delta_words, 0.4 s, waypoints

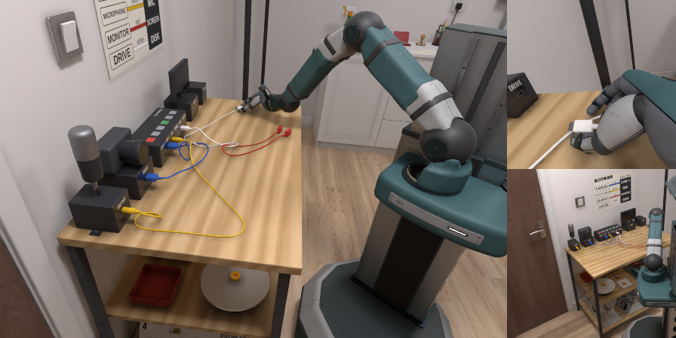R -19 512 1217, -83 53 17, 15 -7 99, 21, tips 16 21 125, 15 71 125, 6 43 74. Base. Camera 525, 3 55 83, 100 -5 0

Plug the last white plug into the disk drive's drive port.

R right 16 up 16 near 10 tipaway 0 close 1t496502499i500500500m500500500 B500500500
